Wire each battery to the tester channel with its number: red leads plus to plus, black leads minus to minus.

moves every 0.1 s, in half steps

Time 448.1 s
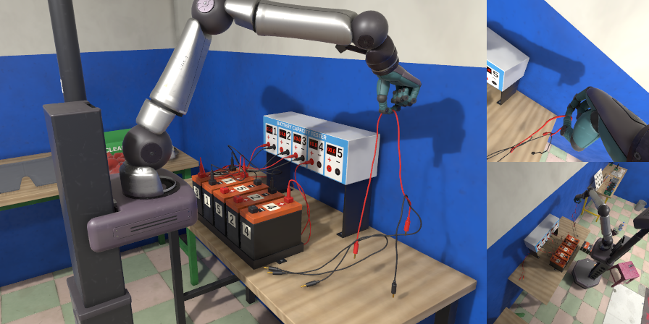C519 R589555487504600507585493552000t519539606i520551607m506545562r490543556l478542551e482494493

R501482585502500494500
R502484583502500494500
R502484583502500494500
R502486583502500494500
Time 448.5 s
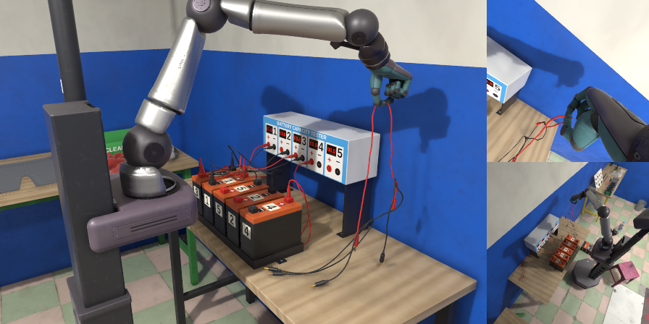C519 R589553501507599508585490552000t519539606i520551607m506545562r490543556l478542551e479494497

R501486581502500494500
R501486574502500494500
R500488561
R500490546503500497500
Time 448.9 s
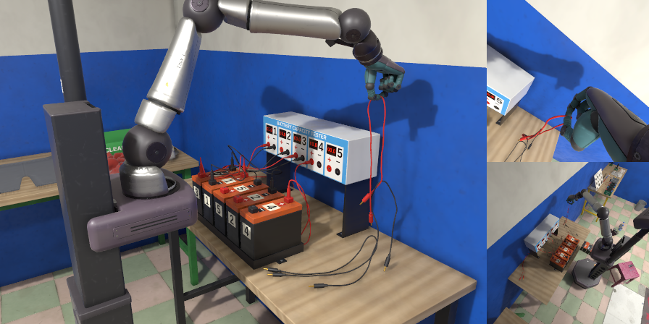C519 R590551511509599509585488552000t519539606i520551607m506545562r490543556l478542551e476493500

R500494526
R499496513
hold
hold
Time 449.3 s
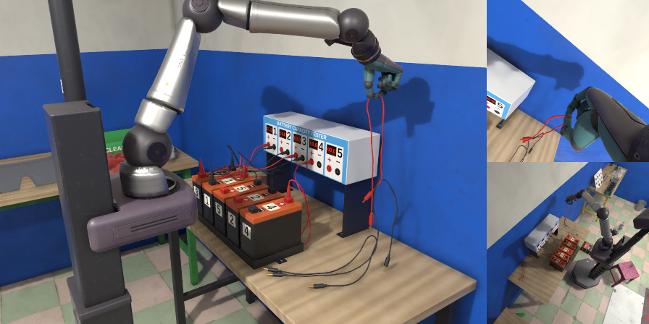C519 R590551515510599510584487552000t519539606i520551607m506545562r490543556l478542551e476494501

R498498499
hold
hold
hold
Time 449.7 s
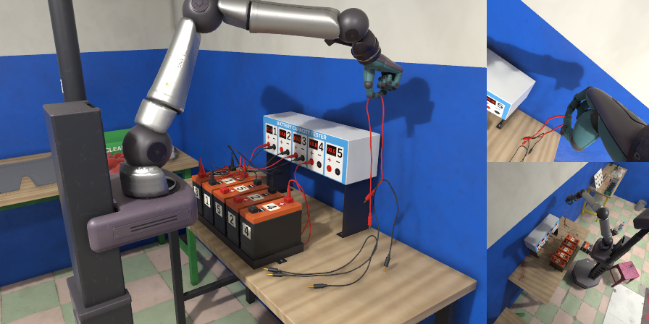C519 R590551515510599510584486552000t519539606i520551607m506545562r490543556l478542551e476494501

hold
hold
hold
hold
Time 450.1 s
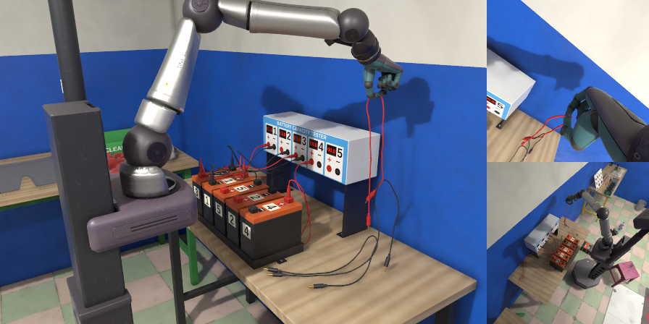C519 R590551515510599510584486552000t519539606i520551607m506545562r490543556l478542551e476494501

hold
hold
hold
hold
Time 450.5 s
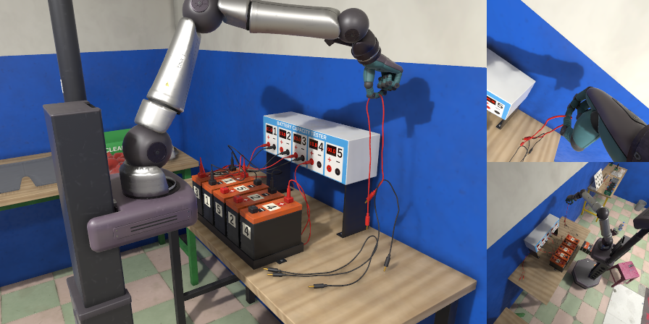C519 R590551515510599510584486552000t519539606i520551607m506545562r490543556l478542551e476494501

hold
hold
hold
hold
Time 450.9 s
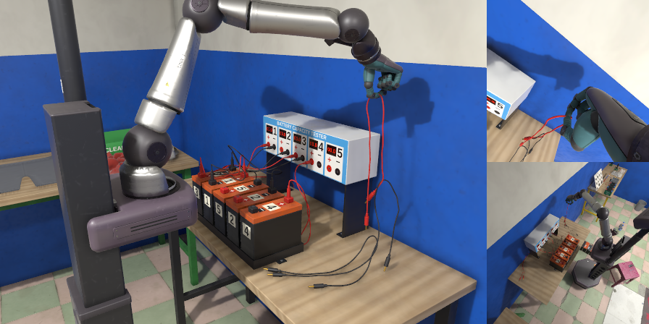C519 R590551515510599510584486552000t519539606i520551607m506545562r490543556l478542551e476494501

hold
hold
hold
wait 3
R496486498
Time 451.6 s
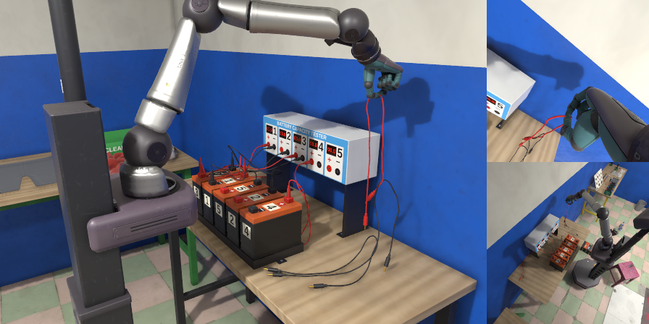C519 R590551515510599510584486552000t519539606i520551607m506545562r490543556l478542551e476494501

R494472498499500497500
R493450497500500496500
R492434494500500494500
R492420494502500494500
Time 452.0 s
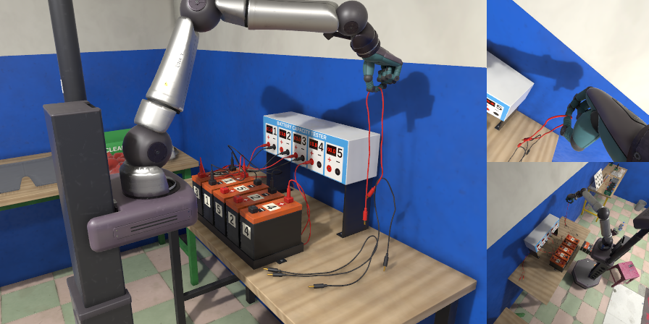C519 R589545515512599510584485552000t519539606i520551607m506545562r490543556l478542551e474493501

R489414495502500494500
R491414496502500494500
R489418495500500494500
R491430496500500494500
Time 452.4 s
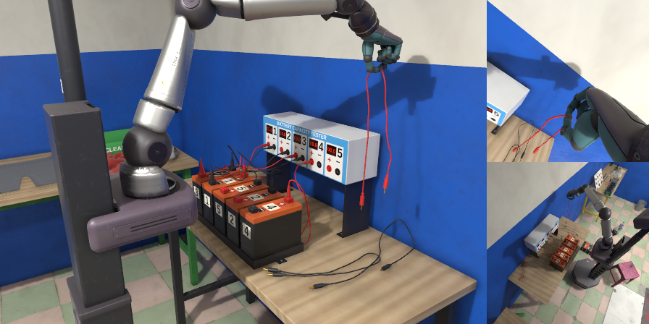C519 R588532514515598511584482552000t519539606i520551607m506545562r490543556l478542551e472491499

R493446497
R494466498
hold
hold
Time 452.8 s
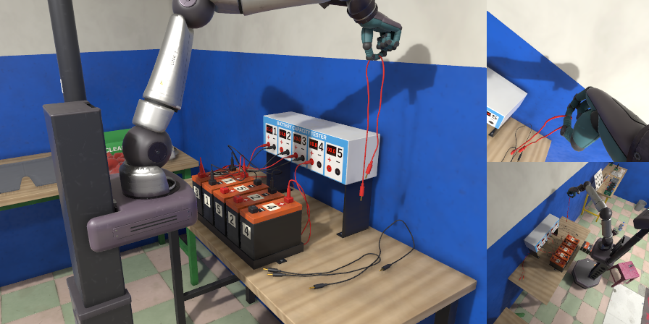C519 R588526514516598511583481552000t519539606i520551607m506545562r490543556l478542551e471491499

hold
hold
hold
hold
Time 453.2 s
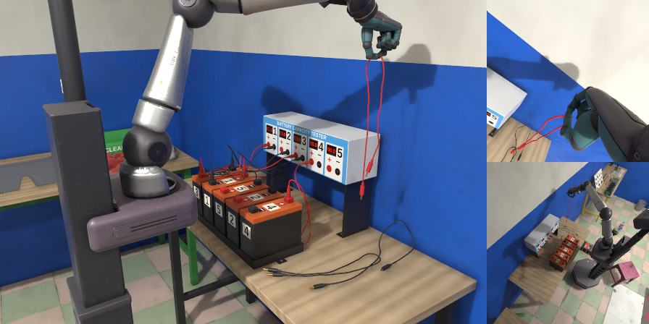C519 R588525514516598511583480552000t519539606i520551607m506545562r490543556l478542551e471491499

hold
R500500496
hold
hold
